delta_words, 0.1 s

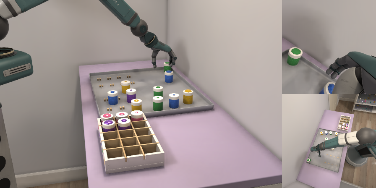R 97 418 1447, 1 97 23, 98 -6 21, 61, tips 15 9 124, 21 85 125, 4 85 126. Base. Camera 504, -1 37 93, 100 2 0

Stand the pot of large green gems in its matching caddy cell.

R right 14 down 1 away 54 tipaway 2 ccw 1 close 1t500500500i500500500m500500500 B500500500
